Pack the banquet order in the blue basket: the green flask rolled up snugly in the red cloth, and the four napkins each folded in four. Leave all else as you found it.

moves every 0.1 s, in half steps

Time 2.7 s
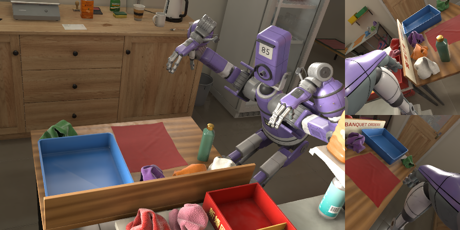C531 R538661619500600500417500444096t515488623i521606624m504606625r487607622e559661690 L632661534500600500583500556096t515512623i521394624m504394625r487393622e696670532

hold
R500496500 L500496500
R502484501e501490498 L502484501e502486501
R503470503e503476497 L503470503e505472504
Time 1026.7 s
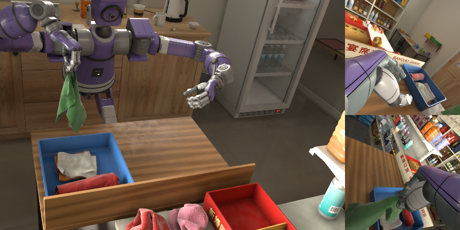C531 R431645554504598483595491472000t514539625i521551626m504551627r487547621e344640574 L545669571409537481479500598040t515481624i521425626m504426626r488425622e565658676

R559450514499502502500
R562454514497502503500
R563462513e565452471
R563470513499502502500e562456477
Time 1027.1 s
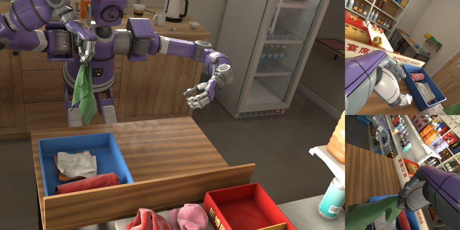C531 R444636556502598482595492470000t514539625i521551626m504551627r487547621e357630566 L545669571409537481479500598040t515481624i521425626m504426626r488425622e565658676

R565476511499502502500e562460480
R566484510e563466483
R571486506e564470484
R575488502e566474485
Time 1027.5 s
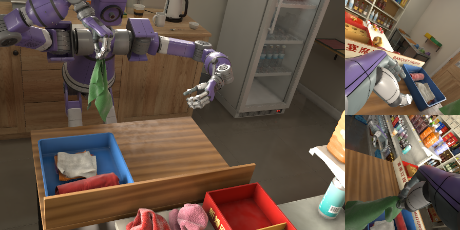C531 R457631558501598481595493470000t514539625i521551626m504551627r487547621e370623562 L545669571409537481479500598040t515481624i521425626m504426626r488425622e565658676

R576490497e569474488
R578492496
R575492496
R572494494
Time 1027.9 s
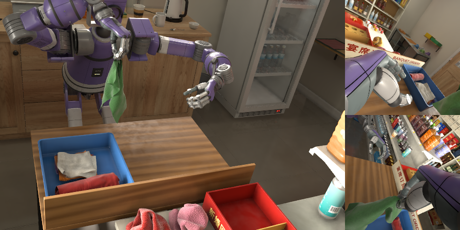C531 R473630558501598481595493470000t514539625i521551626m504551627r487547621e385618560 L545669571409537481479500598040t515481624i521425626m504426626r488425622e565658676

R566496491
R562498490
R557500489
R555500489
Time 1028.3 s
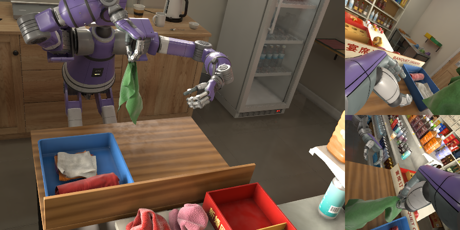C531 R486629556501598481595493470000t514539625i521551626m504551627r487547621e397616559 L545669571409537481479500598040t515481624i521425626m504426626r488425622e565658676

R550500488
R546500487e539492507
R543500484
R536500486
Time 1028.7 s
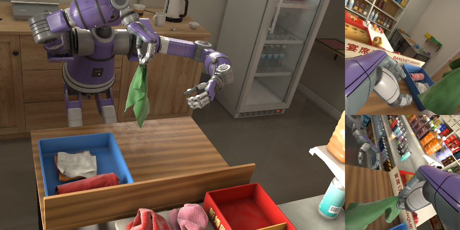C531 R496629553501598481595493469000t514539625i521551626m504551627r487547621e405615561 L545669571409537481479500598040t515481624i521425626m504426626r488425622e565658676

R522500490
hold
R500500500
hold
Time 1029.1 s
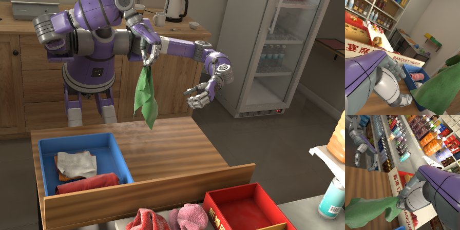C531 R499629552501598481595493470000t514539625i521551626m504551627r487547621e408615561 L545669571409537481479500598040t515481624i521425626m504426626r488425622e565658676

hold
hold
hold
hold
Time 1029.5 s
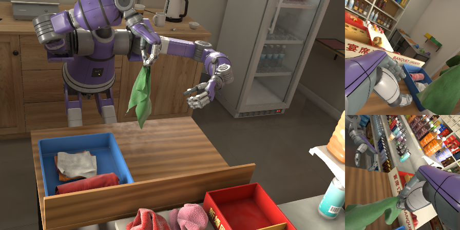C531 R499629552501598481595493470000t514539625i521551626m504551627r487547621e408615561 L545669571409537481479500598040t515481624i521425626m504426626r488425622e565658676

hold
hold
hold
hold
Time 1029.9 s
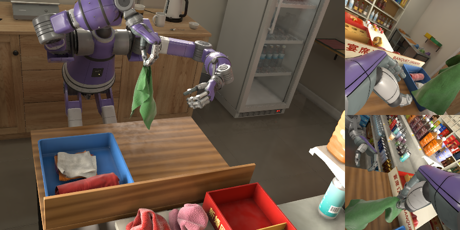C531 R499629552501598481595493470000t514539625i521551626m504551627r487547621e408615561 L545669571409537481479500598040t515481624i521425626m504426626r488425622e565658676

hold
hold
hold
hold
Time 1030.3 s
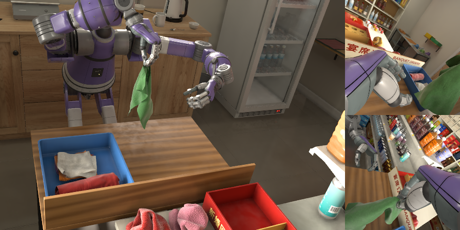C531 R499629552501598481595493470000t514539625i521551626m504551627r487547621e408615561 L545669571409537481479500598040t515481624i521425626m504426626r488425622e565658676

hold
hold
hold
hold
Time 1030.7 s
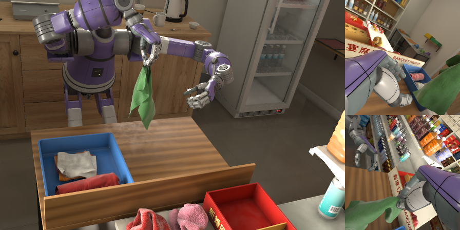C531 R499629552501598481595493470000t514539625i521551626m504551627r487547621e408615561 L545669571409537481479500598040t515481624i521425626m504426626r488425622e565658676

hold
hold
hold
hold
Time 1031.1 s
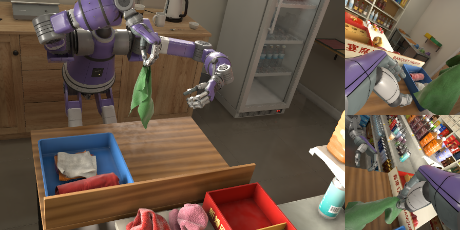C531 R499629552501598481595493470000t514539625i521551626m504551627r487547621e408615561 L545669571409537481479500598040t515481624i521425626m504426626r488425622e565658676

hold
hold
hold
hold
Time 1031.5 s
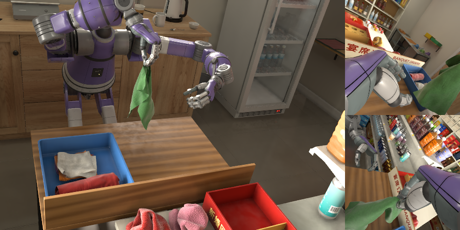C531 R499629552501598481595493470000t514539625i521551626m504551627r487547621e408615561 L545669571409537481479500598040t515481624i521425626m504426626r488425622e565658676

hold
hold
hold
hold
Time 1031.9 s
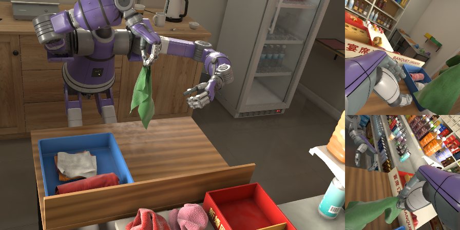C531 R499629552501598481595493470000t514539625i521551626m504551627r487547621e408615561 L545669571409537481479500598040t515481624i521425626m504426626r488425622e565658676

hold
R499496502500490500500 L493504496504502501500t500496500i500504500m500504500r500504500
R495494503500480500500 L484510491510504504500t500497500i500502500m500501500r500505500
R493494502500476500500 L479512487513506506500t500492499i500505499m500503499
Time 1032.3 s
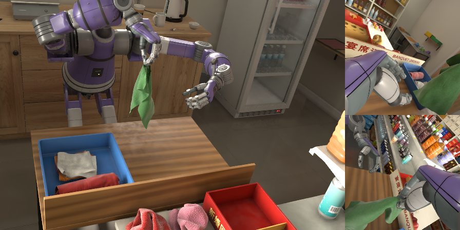C531 R499628552503598481597493476000t514539625i521551626m504551627r487547621e407616560 L543670570409537483480496598035t515478624i521428626m504428626r488428622e565659674

R495494503500476500500 L481512489513506506500t500501500i500501500m500501500
R495492503500476500500 L482510490510504506500t500495499i500504499m500503499
R493492505502474501500 L479512490510504506500t500501500i500501500m500502500
R493492505502474501500 L481512489513504506500t500497500i500502500m500501500
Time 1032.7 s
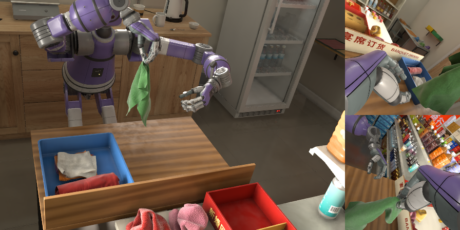C531 R498627553506598482600493493000t514540625i521551626m504551627r487547621e407619559 L539673568406534489484487598028t515474624i521431625m504430625r488430622e565660670

R495494503500476500500 L479512487513506506500t501491498i500504499m500502499
R495494503500476500500 L481512489513506506500t500499500i500501500m500501500
R493494505500476500500 L479512490510504506500t500504501i500498501m500500501
R493494505500474500500 L481510489510504506500m500499501
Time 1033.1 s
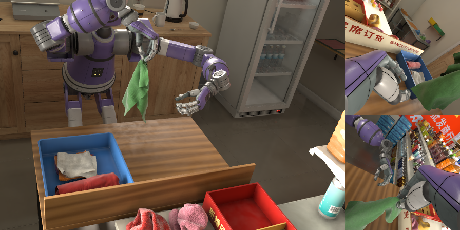C531 R497626554509598483599493511000t514540625i521551626m504551627r487547621e408621558 L535675566405530495488478597026t515472624i521432625m504431625r488430622e565661666

R493494505500474500500e501504498 L479512490513506506500
R495492503500474500500 L481512489513506506500
R495492503500476500500 L481512489512504505500
R495494503502476501500 L479512490510504506500
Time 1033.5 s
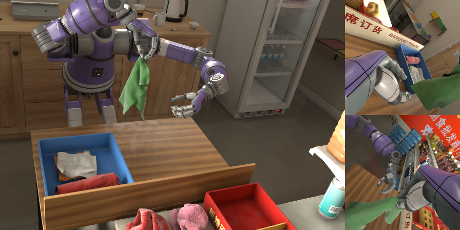C531 R495624555512598485595493529000t514540625i521550626m504551627r487547621e409622558 L531677564403526501493469595030t515476624i521431626m504431625r488430622e565662661

R495494503502476501500 L479512490512504508500
R495492503500474500500 L481514489513504506500
R495494503500476500500 L481512489512504505500
R493494505500476500500 L479510490510506506500
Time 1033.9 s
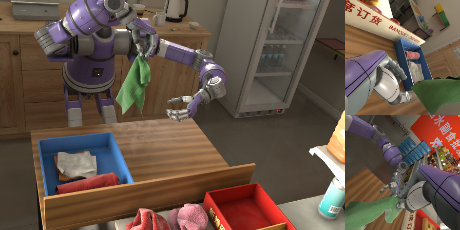C531 R494623555514598488589493545000t513540625i521550626m504551627r487547621e411623558 L526680562403521506498461592030t515476624i521431626m504431625r488430622e564664656

R493494505500476500500 L479512490512506508500e497498476
R495492503500474500500 L481512489513504506500
R495492503500474500500 L481512489513504506500
R495494503500476500500 L479512490512506505500
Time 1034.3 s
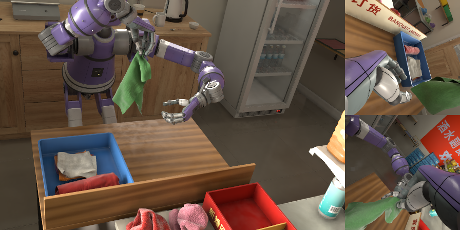C531 R493621556516598491579493561000t513540625i521550626m504551627r487547621e415623558 L522682560402516512503453588030t515476624i521431626m504431625r488430622e564664651

R493494505500476500500 L479514490512506505500
R495494503500476500500 L481512489510504506500
R495492503500474500500 L479512490512504508500
R496492505499474502500 L481512489513504506500
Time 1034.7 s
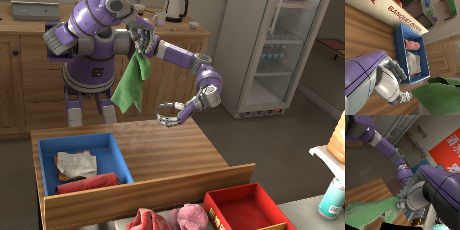C531 R492620557518598494567492574000t513540625i521550626m504551627r487547621e419622560 L518684558402510516508446584030t515476624i521431626m504431625r488430622e562665646

R496494505499478502500 L482512490512504505500
R497496503500486500500 L487506494
R497498500500494500500 L494502498502502501500
hold
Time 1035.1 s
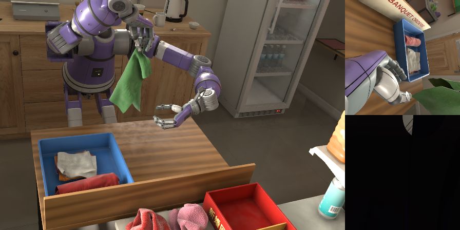C531 R491619558518598495559493581000t513540625i521550626m504551627r487547621e422621561 L515685557402507519512442581030t515476624i521431626m504431625r488430622e561666643

hold
hold
hold
hold
L502500501
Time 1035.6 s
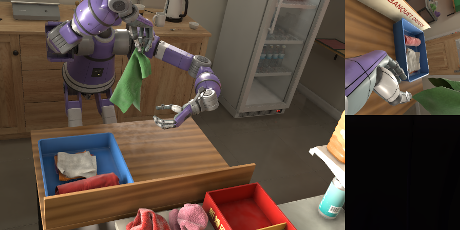C531 R491619558518598495559493581000t513540625i521550626m504551627r487547621e422621561 L515685557402507519512442581030t515476624i521431626m504431625r488430622e561666643

hold
hold
hold
hold
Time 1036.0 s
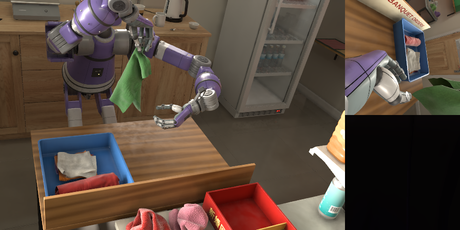C531 R491619558518598495559493581000t513540625i521550626m504551627r487547621e422621561 L516685557402507519512442581030t515476624i521431626m504431625r488430622e561666643

hold
L485506495503502503500t500499500i500501500m500501500r500501500
L468510491506504505500
L460512492508506509500
L460508494508506509500e490518481
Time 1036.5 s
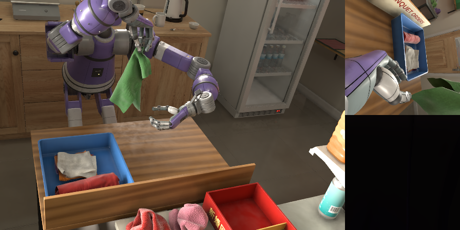C531 R491619558518598495559493581000t513540625i521550626m504551627r487547621e422621561 L511687556402503522516440578028t515475624i521432626m504432625r488431622e560668640

L466506497508506507500e490520484
L470506498506506505500e491516486
L475504502505504507500e495508490
L478502504503504505500e497504495
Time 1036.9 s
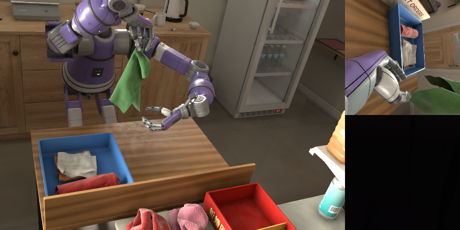C531 R491619558518598495559493581000t513540625i521550626m504551627r487547621e422621561 L505688556403498525521437575028t515475624i521432626m504432625r488431622e558671637

L481500507503502503500
L483498507
L485496508
L484494510
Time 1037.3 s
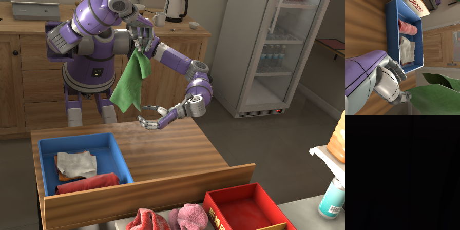C531 R491619558518598495559493581000t513540625i521550626m504551627r487547621e422621561 L500687557404495526523436574028t515475624i521432626m504432625r488431622e558671638

L485494511
L487492512
L488490514
L490490515
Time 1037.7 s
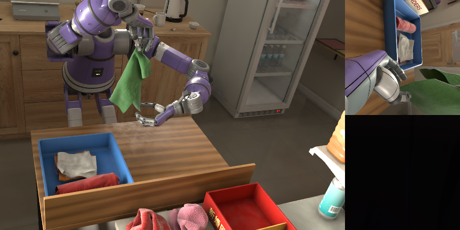C531 R491619558518598495559493581000t513540625i521550626m504551627r487547621e422621561 L498686560404495526523436574028t515475624i521432626m504432625r488431622e559671640

L495492509
hold
hold
hold
L499500502t500495500i500506500m500505500r500506500
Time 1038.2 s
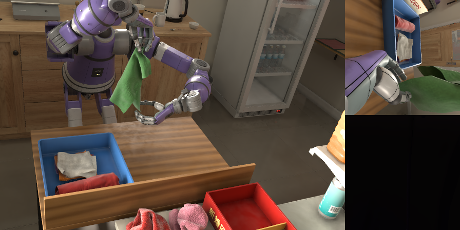C531 R491619558518598495559493581000t513540625i521550626m504551627r487547621e422621561 L497685561404495526523436574028t515475624i521432626m504432625r488431622e560670641

L497500503
Lt500495500i500506500m500505500r500506500
Lt500496500i500506500m500505500r500506500
L500500500t500496500i500506500m500505500r500506500
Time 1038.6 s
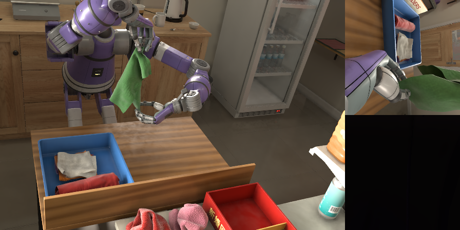C531 R491619558518598495559493581000t513540625i521550626m504551627r487547621e422621561 L497685561404495527523437574015t516469624i521439626m504438625r488438622e560670642

Lt499496500i500507500m500505500r500506500
Lt499496500i500507500m500505500r500506500
Lt500496500i500507499m500506500r500506500
Lt500495500m500506500r500505500
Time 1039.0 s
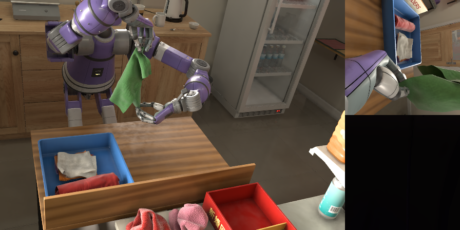C531 R491619558518598495559493581000t513540625i521550626m504551627r487547621e422621561 L497685561404495526523436574003t515464624i521448626m504445626r488446622e560670642

Lt500495500i500506499m500506500r500506499
Lt500495500m500506500r500505499
Lt500494500m500505500
Lt500492499
